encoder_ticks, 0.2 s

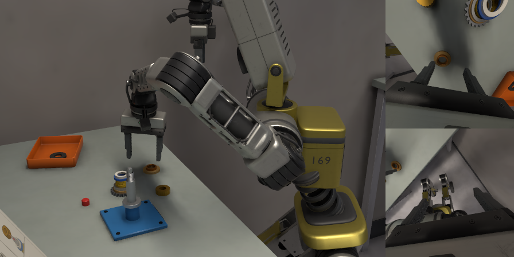R joints 1 136 47 109 -29 105 -132, 250 -220 230, 0 0 -100, 0 -100 0, 110. L joints 138 16 -121 104 133 -65 156, 385 23 45, 6 -8 -99, 100 -2 6, 68. Torso joints 221. Base. Camera 159 1212 607, 7 -92 -38, -100 -8 -1
2058,3596,2578,3289,1721,3237,549,110,3620,2232,674,3230,3559,1308,3821,68,221,0,0,2048

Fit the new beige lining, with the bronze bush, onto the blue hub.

2058,3596,2578,3289,1721,3238,549,110,3617,2216,689,3231,3571,1253,3783,68,221,0,0,2048
